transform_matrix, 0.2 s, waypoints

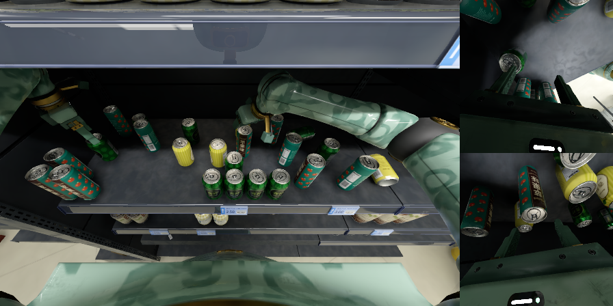R 516 -56 181, 52 24 -82, -42 91 0, 71. L 466 468 172, 6 -6 -100, -69 -72 0, 78. Base. Head 0 50. Camera 88 0 524, 64 0 -77, 0 -100 0
right matrix: -0.744 -0.418 0.521 0.516 -0.340 0.908 0.244 -0.056 -0.575 0.005 -0.818 0.181; gripper: 0.071
left matrix: 0.718 -0.694 0.057 0.466 -0.692 -0.720 -0.060 0.468 0.083 0.003 -0.997 0.172; gripper: 0.078
base: 0.000 0.000 0.000
head: 0.001 0.873

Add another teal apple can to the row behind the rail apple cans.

right matrix: -0.743 -0.419 0.522 0.516 -0.340 0.908 0.245 -0.056 -0.576 0.005 -0.817 0.180
left matrix: 0.488 -0.870 0.066 0.496 -0.862 -0.493 -0.122 0.426 0.138 0.003 -0.990 0.172; gripper: 0.084
head: -0.002 0.872
